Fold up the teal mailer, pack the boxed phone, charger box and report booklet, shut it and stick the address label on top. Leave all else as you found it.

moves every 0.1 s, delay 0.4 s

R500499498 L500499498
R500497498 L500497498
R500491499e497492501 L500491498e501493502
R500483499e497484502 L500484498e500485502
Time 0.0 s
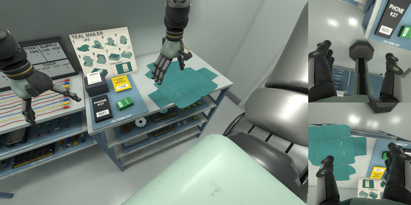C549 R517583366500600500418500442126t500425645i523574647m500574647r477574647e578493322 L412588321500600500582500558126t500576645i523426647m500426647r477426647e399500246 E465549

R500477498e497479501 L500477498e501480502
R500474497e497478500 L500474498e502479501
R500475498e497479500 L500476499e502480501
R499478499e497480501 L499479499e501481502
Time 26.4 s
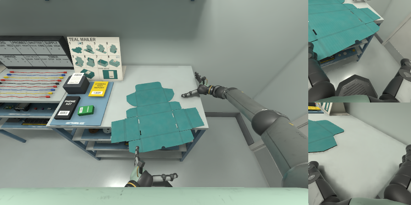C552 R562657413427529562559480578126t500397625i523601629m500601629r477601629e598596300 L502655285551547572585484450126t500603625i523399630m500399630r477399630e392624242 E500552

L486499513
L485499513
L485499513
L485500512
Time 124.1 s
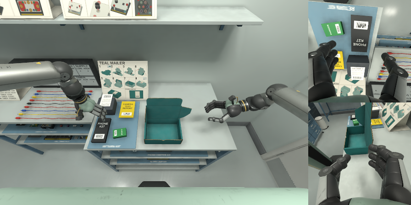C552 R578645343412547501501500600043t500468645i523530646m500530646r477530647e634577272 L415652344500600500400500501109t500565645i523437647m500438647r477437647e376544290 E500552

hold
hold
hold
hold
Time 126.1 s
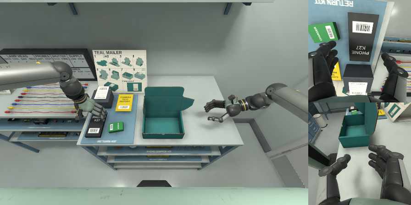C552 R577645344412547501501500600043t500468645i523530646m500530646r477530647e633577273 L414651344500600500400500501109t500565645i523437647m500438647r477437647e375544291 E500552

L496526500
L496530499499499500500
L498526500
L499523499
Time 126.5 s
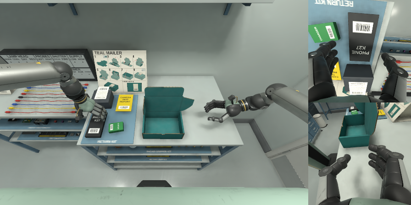C552 R577645344412547501501500600043t500468645i523530646m500530646r477530647e633577273 L414652344500600501400500501109t500565645i523437647m500438647r477437647e375544291 E500552

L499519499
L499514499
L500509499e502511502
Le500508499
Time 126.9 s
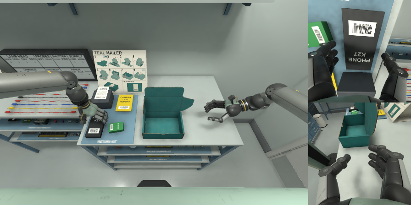C552 R577645344412547501501500600043t500468645i523530646m500530646r477530647e633577273 L413665345500600499400500500109t500565645i523437647m500438647r477437647e377550294 E500552

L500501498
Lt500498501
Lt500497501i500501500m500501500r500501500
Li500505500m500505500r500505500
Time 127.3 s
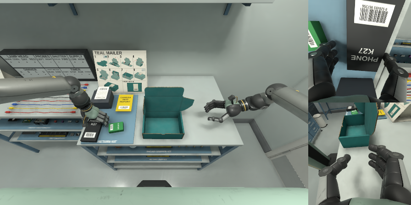C552 R577645344412547501501500600043t500468645i523530646m500530646r477530647e633577273 L413671345500600499400500500111t500566644i523437647m500438647r477437647e378555295 E500552

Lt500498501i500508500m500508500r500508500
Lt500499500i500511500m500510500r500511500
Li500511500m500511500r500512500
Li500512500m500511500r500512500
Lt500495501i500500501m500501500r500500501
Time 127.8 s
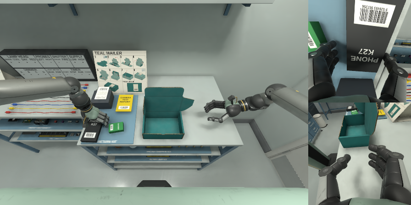C552 R577646344412547501501500600043t500468645i523530646m500530646r477530647e633577273 L413671344500600500400500500108t500566645i523440647m500440647r477440647e378556294 E500552

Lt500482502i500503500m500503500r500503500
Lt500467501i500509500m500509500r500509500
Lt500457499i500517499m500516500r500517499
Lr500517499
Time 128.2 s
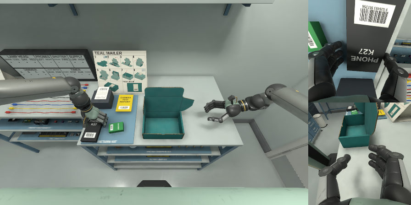C552 R577646344412547501501500600043t500468645i523530646m500530646r477530647e633577273 L413671344500600500400500500096t500566644i523453647m500452647r477453647e378556294 E500552

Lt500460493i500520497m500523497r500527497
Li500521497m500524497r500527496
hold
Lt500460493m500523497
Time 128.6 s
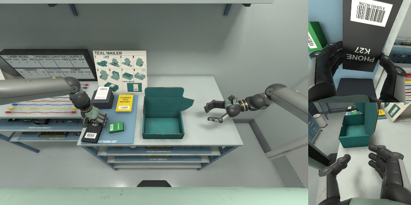C552 R577646344412547501501500600043t500468645i523530646m500530646r477530647e633577273 L413671344500600500400500500082t500554646i523455647m500454647r477452647e378556294 E500552

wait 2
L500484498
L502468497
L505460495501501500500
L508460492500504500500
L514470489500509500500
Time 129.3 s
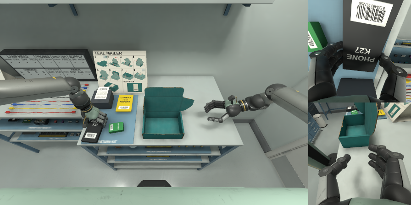C552 R577646344412547501501500600043t500468645i523530646m500530646r477530647e633577273 L413671344500600500400500500082t500554645i523456647m500455647r477453647e378556294 E500552

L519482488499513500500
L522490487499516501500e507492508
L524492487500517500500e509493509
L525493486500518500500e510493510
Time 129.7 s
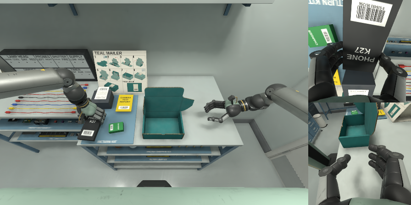C552 R577645344412547501501500600043t500468645i523530646m500530646r477530647e633577273 L415656342501600501400501503082t500554645i523456647m500455647r477453647e374549290 E500552

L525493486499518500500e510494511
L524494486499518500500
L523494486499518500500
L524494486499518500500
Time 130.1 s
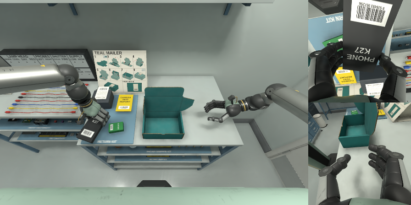C552 R577645344412547501501500600043t500468645i523530646m500530646r477530647e633577273 L424650337500600501403500525082t500554645i523456647m500455647r477453647e375546291 E500552

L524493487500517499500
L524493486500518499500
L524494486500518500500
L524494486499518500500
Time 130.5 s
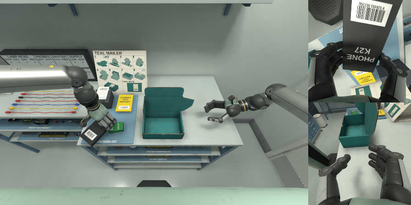C552 R577645344412547501501500600043t500468645i523530646m500530646r477530647e633577273 L435649331500600500414500551082t500554645i523456647m500455647r477453647e379544296 E500552

L524495488499518500500e518494514
L524496491500517500500e522494515
L524497493500517500500
L524498494500518500500
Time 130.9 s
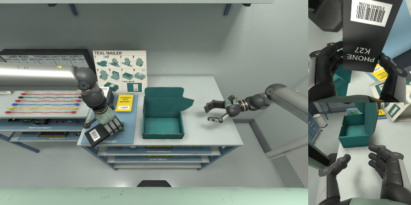C552 R577645344412547501501500600043t500468645i523530646m500530646r477530647e633577273 L446646326500600500431500572082t500554645i523456647m500455647r477453647e384543300 E500552

L523499494500518500500
L523499495500517500500
L524499495500517500500
L524499495500518500500
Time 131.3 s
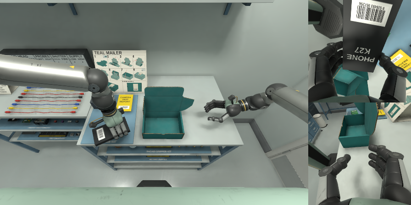C552 R577645344412547501501500600043t500468645i523530646m500530646r477530647e633577273 L456645322500600500452500588082t500554645i523456647m500455647r477453647e392540306 E500552

L524498495500517500500
L529498495500514500500e529497512
L535499497500510500500e536498513
L542499499500505500500e543501513
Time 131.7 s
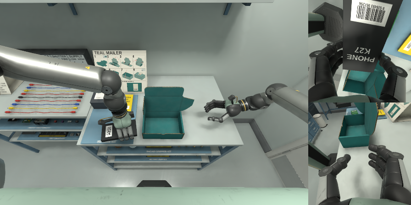C552 R577645344412547501501500600043t500468645i523530646m500530646r477530647e633577273 L467645320500600500478500597082t500554645i523456647m500455647r477453647e402540312 E500552

L547499500e546503512
L549499504e549503509
L548499509
L546500514
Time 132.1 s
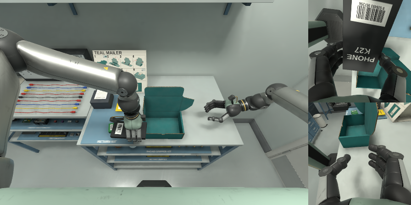C552 R577645344412547501501500600043t500468645i523530646m500530646r477530647e633577273 L481645318500600500499500600082t500554645i523456647m500455647r477453647e415539317 E500552

L542501519
L530504526
L517505531
L506504526
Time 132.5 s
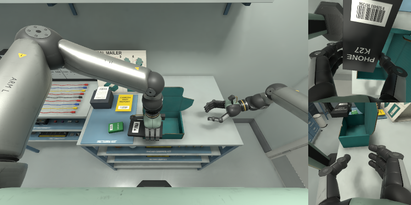C552 R577645344412547501501500600043t500468645i523530646m500530646r477530647e633577273 L502645320500600499500501600082t500554645i523456647m500455647r477453647e435541321 E500552

L500502517
L499500508
L499499502
hold
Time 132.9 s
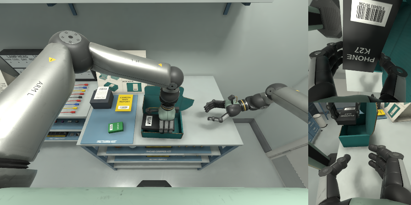C552 R576645344412547501501500600043t500468645i523530646m500530646r477530647e632577273 L516647332500600499500501600082t500554645i523456647m500455647r477453647e449544321 E500552

hold
hold
hold
L498498499
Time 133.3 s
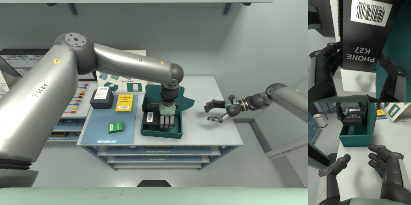C552 R576645344412547501501500600043t500468645i523530646m500530646r477530647e633577272 L517648337500600499500501600082t500554645i523456647m500455647r477453647e451544321 E500552

L497498499
hold
hold
hold
L507503501501502500500
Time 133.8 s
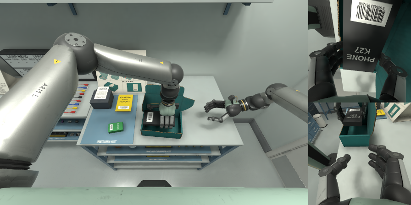C552 R576645344412547501501500600043t500468645i523530646m500530646r477530647e633577272 L517648337500600499500501600082t500554645i523456647m500455647r477453647e451544321 E500552

L514509502501503500500
L513514501500503501500
L508517501
L504520500
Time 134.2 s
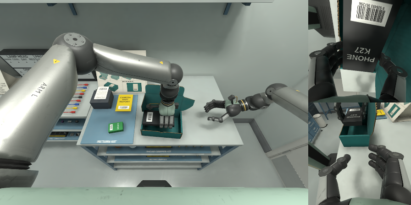C552 R576645344412547501501500600043t500468645i523530646m500530646r477530647e633577272 L516648337500600500500500600082t500554645i523456647m500455647r477453647e450544321 E500552

L500522499
L498523498
L498522498
L499520498
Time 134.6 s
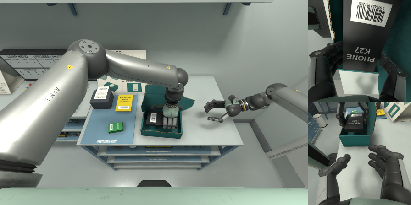C552 R576645344412547501501500600043t500468645i523530646m500530646r477530647e632577272 L521654338500600500504500600082t500554645i523456647m500455647r477453647e457549320 E500552

L499517499e507510497
L499511499e507506498
L499507499t500469497i500515498m500517498r500520498
Lt500489501i500505500m500506500r500507500
